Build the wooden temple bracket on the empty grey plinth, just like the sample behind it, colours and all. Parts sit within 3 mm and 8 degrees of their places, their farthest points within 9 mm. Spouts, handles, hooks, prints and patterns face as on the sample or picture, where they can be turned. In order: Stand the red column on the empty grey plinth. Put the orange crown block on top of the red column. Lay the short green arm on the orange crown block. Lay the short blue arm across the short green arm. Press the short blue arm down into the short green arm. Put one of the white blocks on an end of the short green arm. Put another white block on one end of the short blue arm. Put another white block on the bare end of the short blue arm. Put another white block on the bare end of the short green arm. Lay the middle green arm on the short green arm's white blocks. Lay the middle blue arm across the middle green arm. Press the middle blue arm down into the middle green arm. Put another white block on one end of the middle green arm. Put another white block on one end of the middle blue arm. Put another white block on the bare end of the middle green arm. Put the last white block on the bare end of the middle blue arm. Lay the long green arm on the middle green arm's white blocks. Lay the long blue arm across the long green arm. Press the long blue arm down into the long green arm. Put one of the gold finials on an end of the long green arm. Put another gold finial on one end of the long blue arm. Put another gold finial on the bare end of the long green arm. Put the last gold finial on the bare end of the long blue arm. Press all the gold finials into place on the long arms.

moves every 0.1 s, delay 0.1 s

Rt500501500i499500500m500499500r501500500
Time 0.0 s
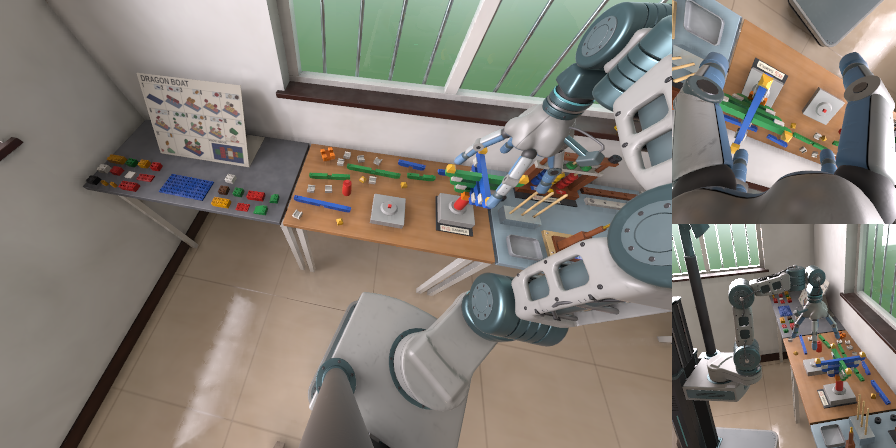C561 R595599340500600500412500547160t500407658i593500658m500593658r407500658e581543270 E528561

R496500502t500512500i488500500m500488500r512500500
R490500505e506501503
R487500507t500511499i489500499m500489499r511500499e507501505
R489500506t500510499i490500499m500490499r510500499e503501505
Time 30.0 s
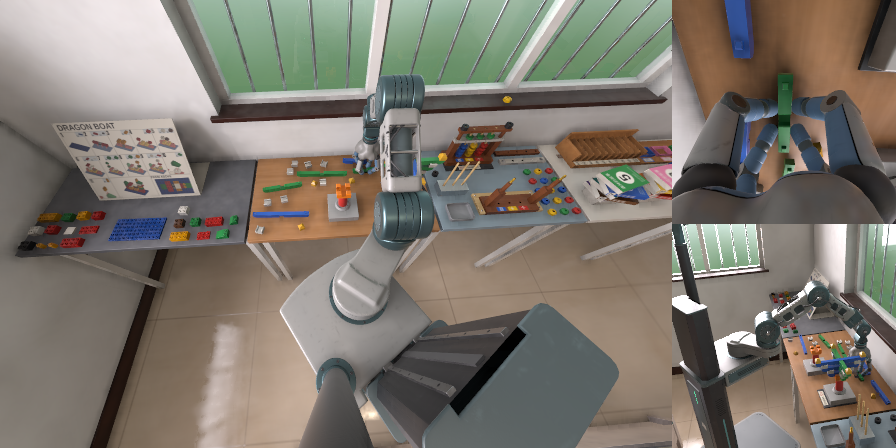C561 R531690428500600500438500421028t500477657i525500658m500525657r475500657e533576374 E464561

Rt500501500i500500499m500495500r505500500
Rt500503499i496500498m500497499r504500499
Rt500504498i493500497m500495497r505500497
R500499500
R499490501
R497479500e501490491
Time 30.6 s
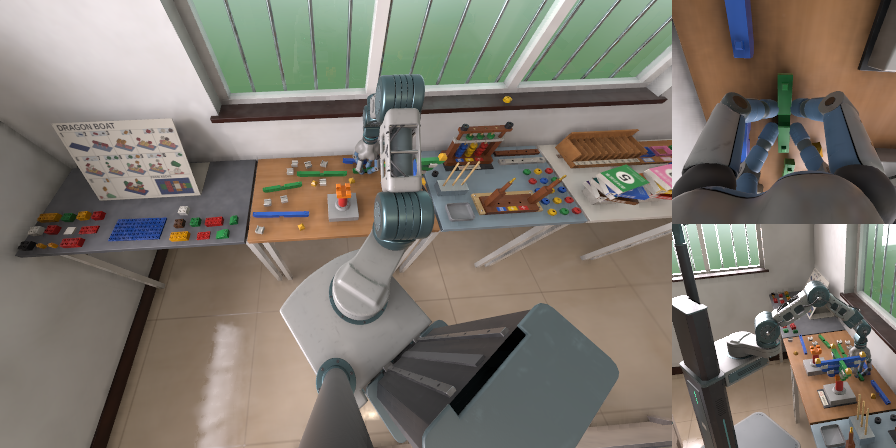C561 R531689428500600500438500421024t500479657i523500657m500522657r478500657e533575374 E464561

R491467495e498481485
R486460489e495474480
R481458479500501500500e494469472
R479460469
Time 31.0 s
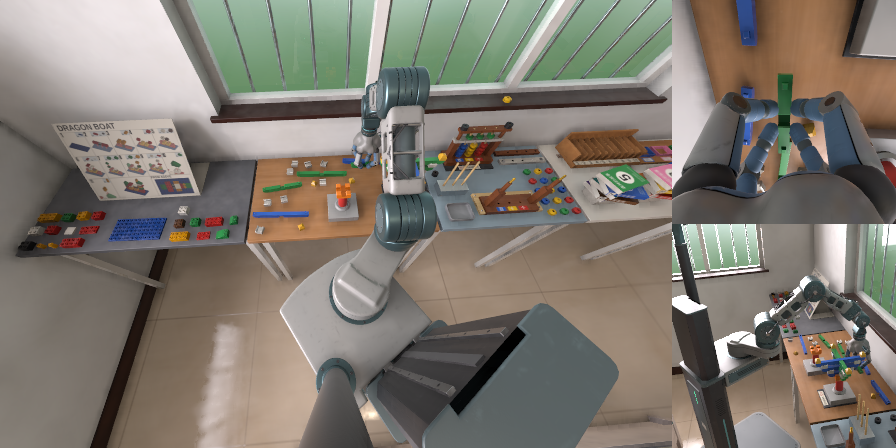C561 R527675425500600501438501422024t500479657i523500657m500522657r478500657e532565365 E464561

R479464462499502500500
R478468458
R479473455499501500500
R479475453499502500500
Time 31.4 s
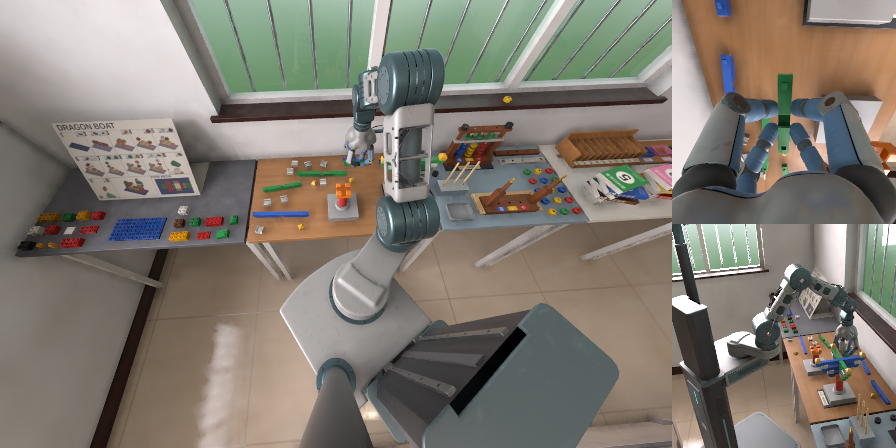C561 R519662411500600501436501423024t500479657i523500657m500522657r478500657e530555353 E464561

R479479452
R479482452499501501500
R481488454
R484493459
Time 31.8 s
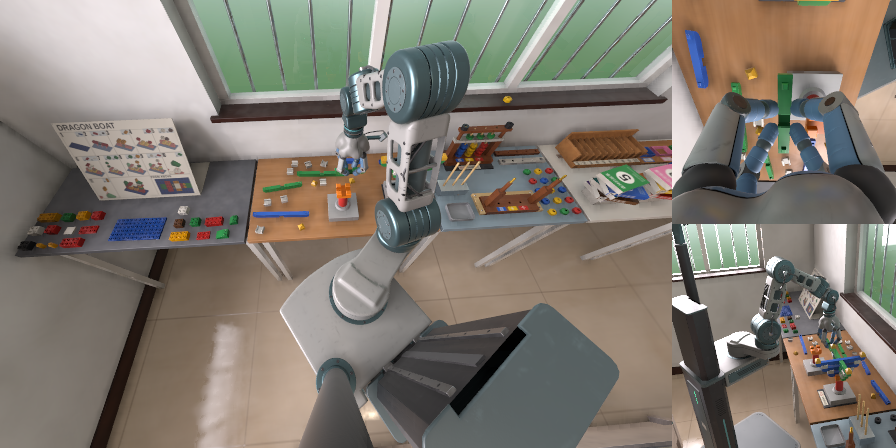C561 R509651389500600501435501424024t500479657i523500657m500522657r478500657e531545331 E464561

R487501470
R492506482
R496508491
R498508497
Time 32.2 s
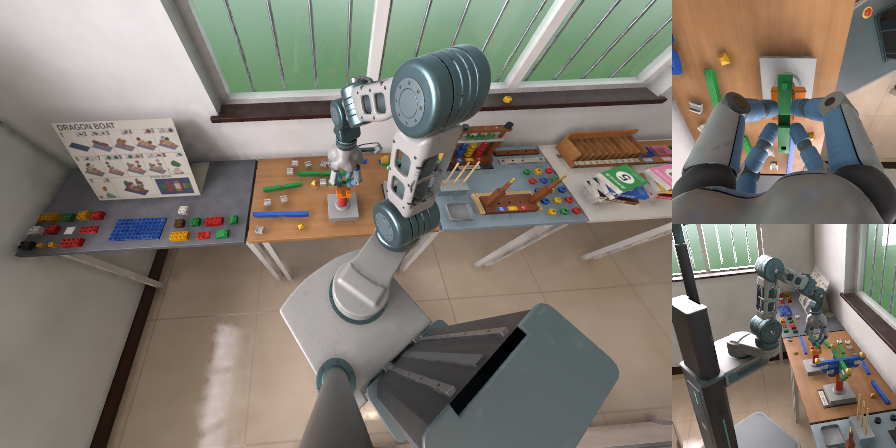C561 R505652378500600501435500424024t500479657i523500657m500522657r478500657e532544326 E464561

hold
hold
hold
hold
R501504501500500499500
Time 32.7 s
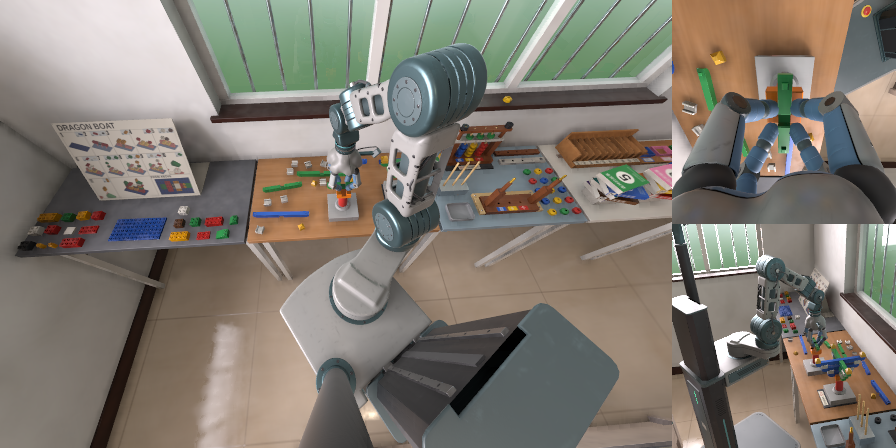C561 R504654378500600500435500424024t500479657i523500657m500522657r478500657e531544327 E464561

R502507500500500498500
R502506500
R501503500
R500503500
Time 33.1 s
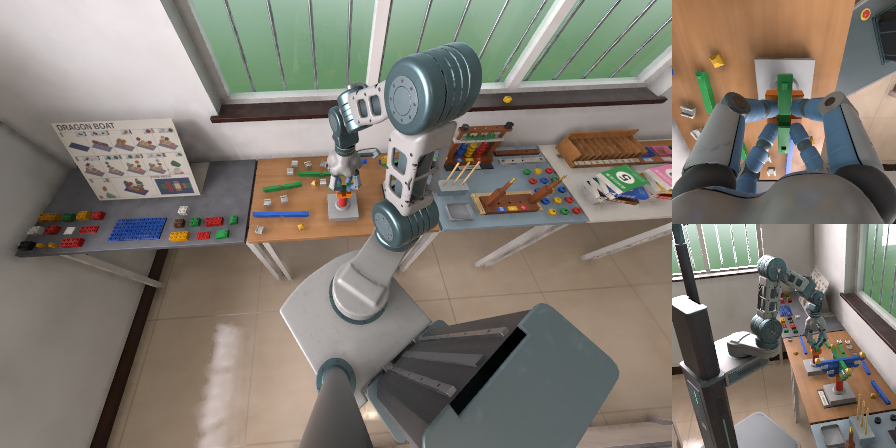C561 R505656378501600500435501424024t500479657i523500657m500522657r478500657e530544329 E464561

R500504500
hold
R500501500
hold
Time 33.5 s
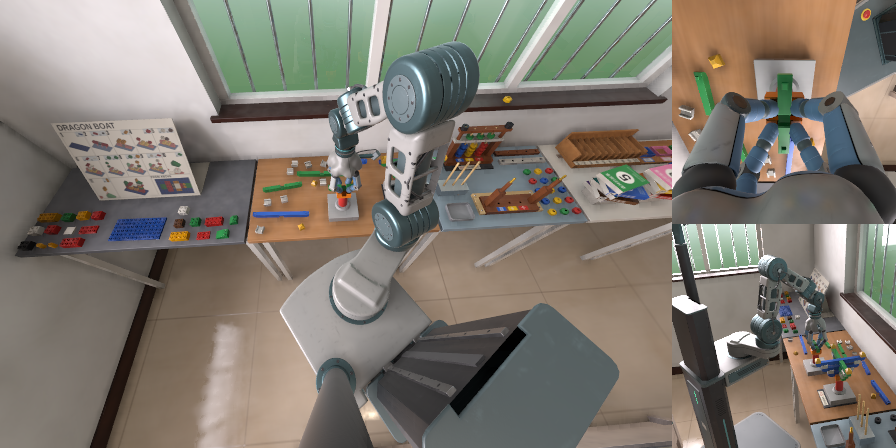C561 R505657378501600500435501424025t500478657i523500657m500523657r478500657e530544329 E464561

hold
Rt500498500i501500500m500501500r499500500
hold
Ri501500500m500501500r499500500
Rt500498500i501500500m500501500r499500500
Ri501500500m500501500r499500500
Ri501500500m500501500r499500500
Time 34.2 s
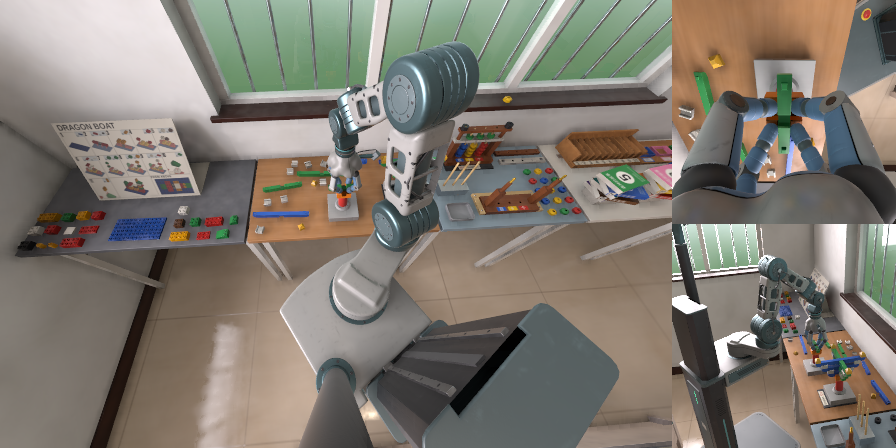C561 R505657378501600500435501424029t500476657i525500657m500524657r476500657e530544329 E464561

Rt500498500i501500500m500501500r499500500
Ri501500500m500501500r499500500
Ri501500500m500501500r499500500
Rt500498500i501500500m500501500r499500500
Ri501500500m500501500r499500500
Rt500498500i501500500m500501500r499500500
Rt500494501i507500500m500507501r492500501
R500499500i507500500m500508501
R500496500t500495500i506500500
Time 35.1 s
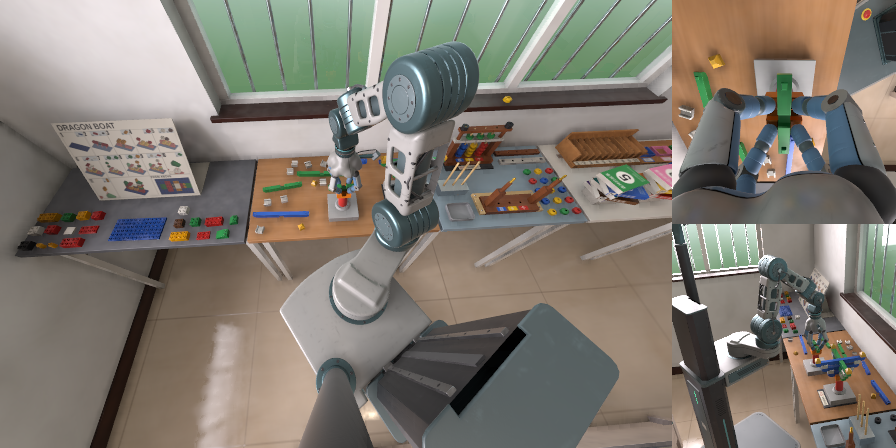C561 R505657378501600500435501424040t500469658i529500658m500529657r471500657e530544329 E464561

R500488501m500503500r497500500
R501480503
R502478510
R504481519
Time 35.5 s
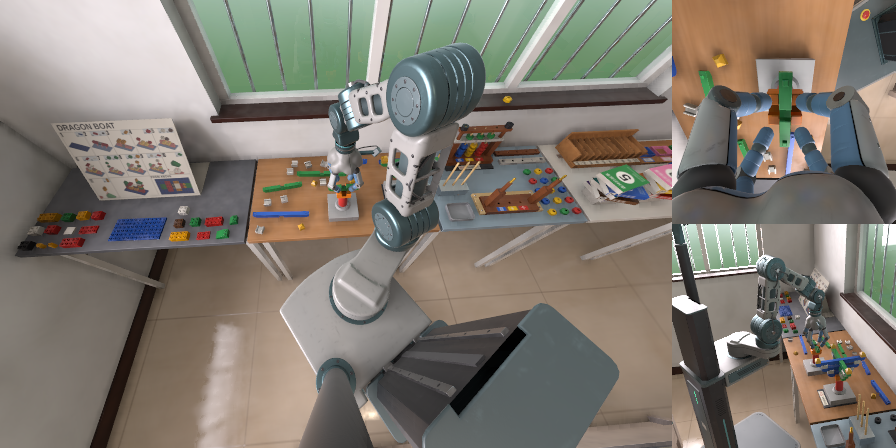C561 R505651379501600500435501424048t500466657i533500658m500533658r467500658e532544326 E464561

R507491533501501500500
R510502544501502500500
R512512549502503500500
R512519551502503500500
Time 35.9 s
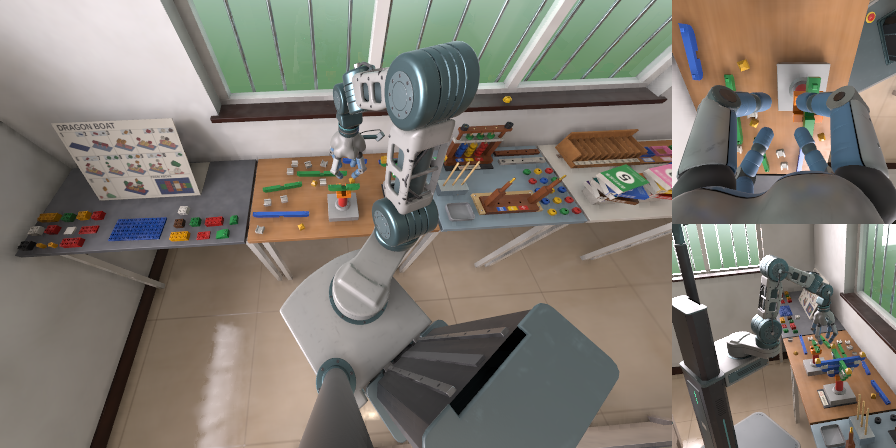C561 R509649394501600501433501426048t500466657i534500658m500533658r466500658e529546337 E464561

R511523550502503500500
R511526549502504500500e498523542
R511528547503504501500e500526540
R511530546503503501500
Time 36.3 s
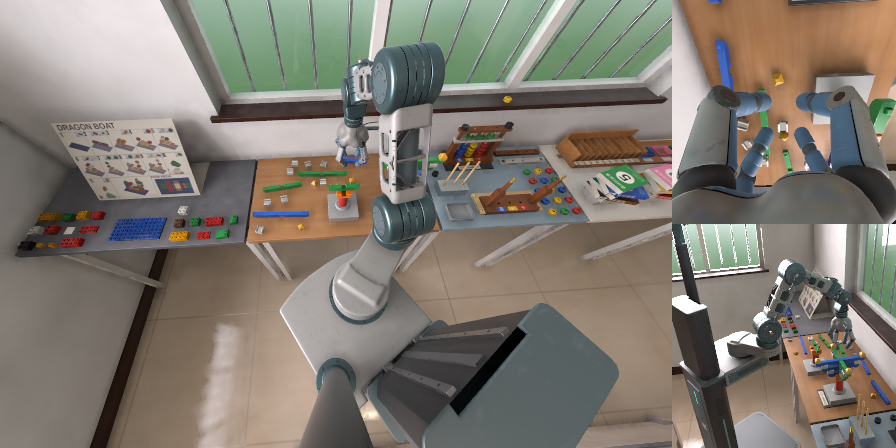C561 R514659414501600502429502429048t500466657i534500658m500533658r466500658e527556356 E464561

R510533545503503500500
R508534543503503500500
R508533537
R507531531502501500500
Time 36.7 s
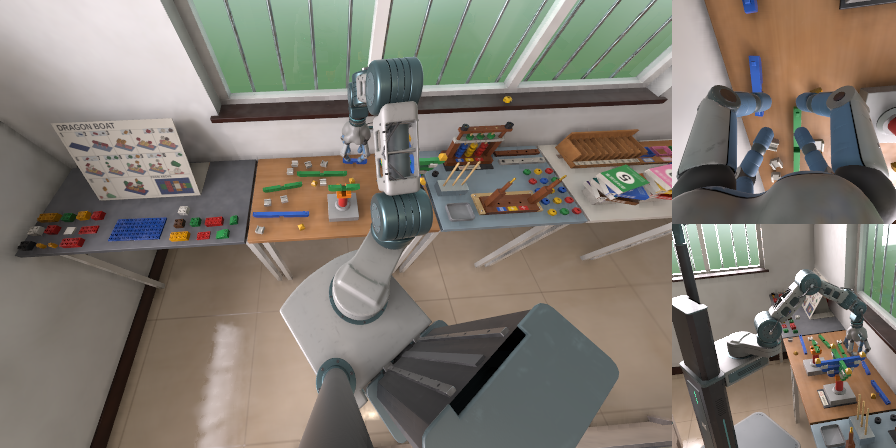C561 R518671431500600504427503432048t500466657i534500658m500533658r466500658e526566368 E464561

R504526521502501500500
R502519513
R500513506
R500509503
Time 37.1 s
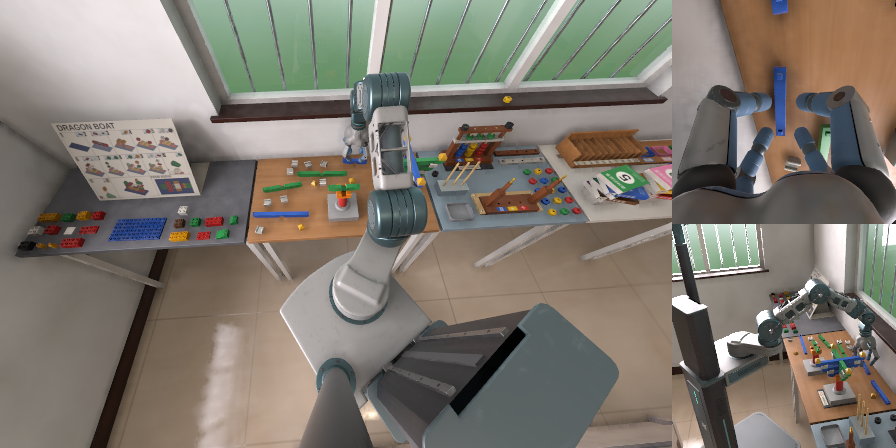C561 R520682441500600506426504433048t500466657i534500658m500533658r466500658e526578377 E464561

R500505501
hold
hold
hold
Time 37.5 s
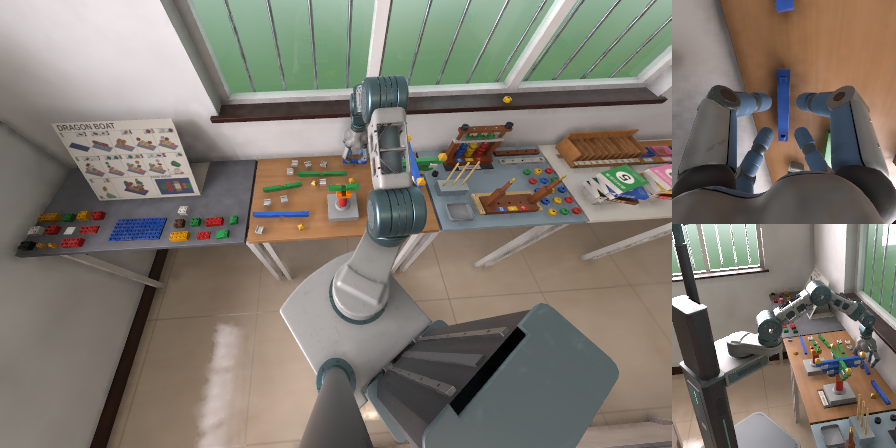C561 R520684441500600506426505433048t500466657i534500658m500533658r466500658e526578378 E464561

R500507501t500502500i497500499m500496499r503500499
R500514502t500507498i489500496m500488496r511500496
R500515502501500501500t500502500i496500499m500496499r504500499
R500510501t500507497i488500496m500489496r512500496
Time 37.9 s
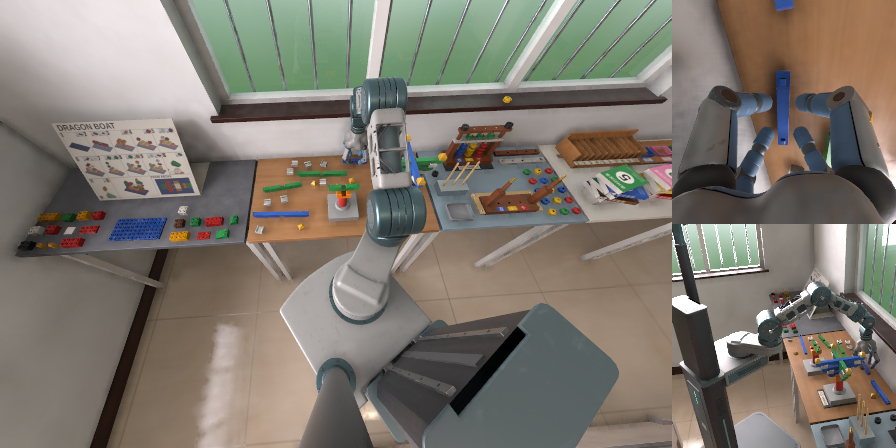C561 R520688442500600506426504433038t500470657i528500656m500527656r472500656e526581379 E464561

R501505499500500500500t500501500i500500501m500499500r500500501
R500502500t500506499i493500498m500492498r507500498
Rt500497502i506500503m500507503r493500503
Rm500509504
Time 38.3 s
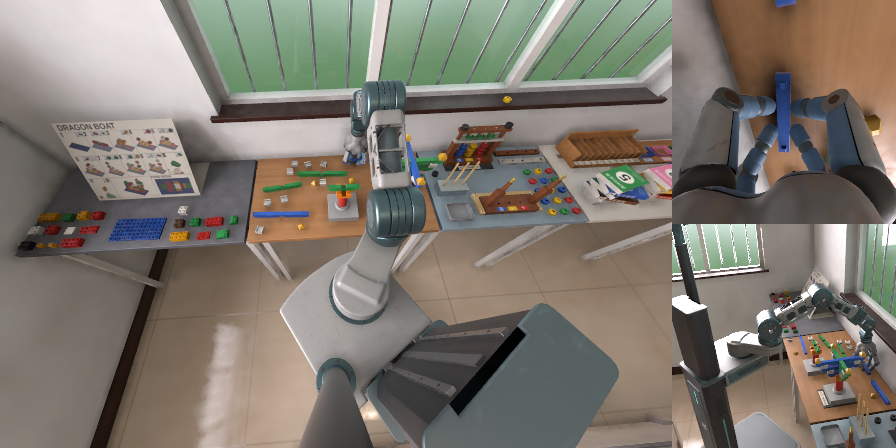C561 R520690442500600507426504433029t500474656i523500655m500522655r476500655e526582380 E464561

Rt500502502i500500503m500507503r494500503
Rt500509501i497500501m500502501r498500501
Rt500505500i495500500
Rt500506500i494500500
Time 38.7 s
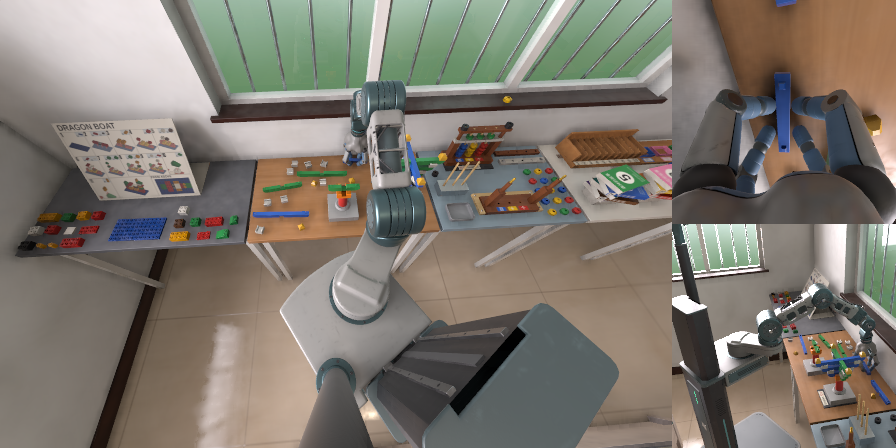C561 R520690442500600507426504433034t500477658i525500658m500530658r470500658e526582380 E464561

Rt500508496i487500495m500486495r514500495
Rt500516492i476500487m500474488r526500488
R500498500t500520488i469500481m500468483r531500483
R500491500t500518490i472500483m500478488r521500489
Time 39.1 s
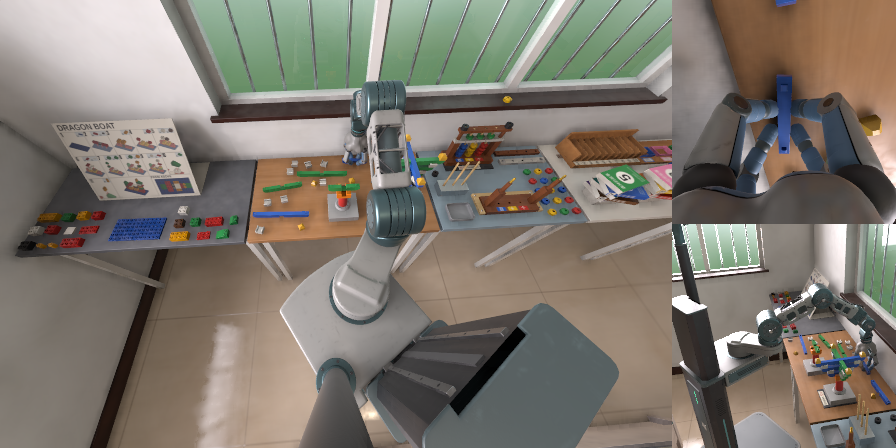C561 R520690442500600507426504433022t500480657i521500657m500521655r479500655e526582380 E464561

R499483499t500516491i474500484m500480489r519500490
R499476495500503500500
R498473491500506500500t500515492i475499485m500481490
R497470486500511501500
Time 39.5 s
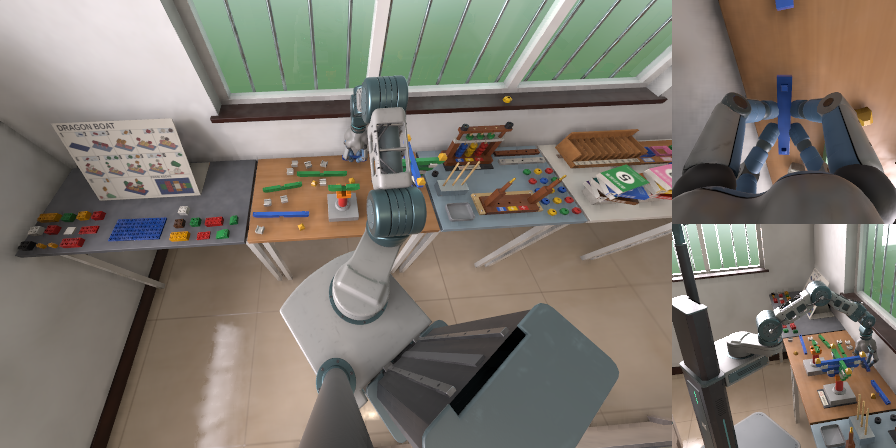C561 R520682440500600507424505435021t500480656i521500657m500521655r480500654e526575376 E464561

R496470481499516501500t500516491i474499484m501480489r519499490
R495473479499518501500i473499484m501480489r519499490
R494476478499519500500i473499483m501480488r519499489
R495479478498519500500t500517491i473499483m501479488r520499489
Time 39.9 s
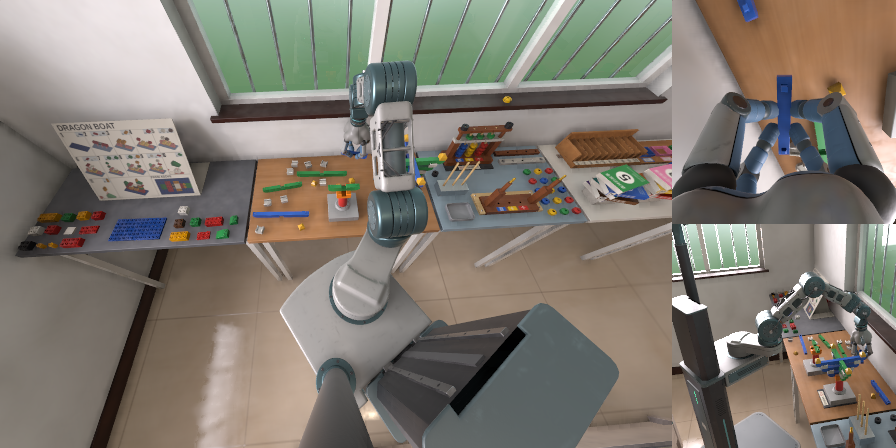C561 R518670433500600507411504454021t500480656i521500657m500521655r480500654e525564367 E464561

R494481478498518501500i472498483m501479488r521498489
R495482478499518501500i472498482m501478488r521498488e502485481
R495483478499519501500i471498482m501478488r521498488e502486480
R495484477499519501500i471498482m502478488r521498488e501486481
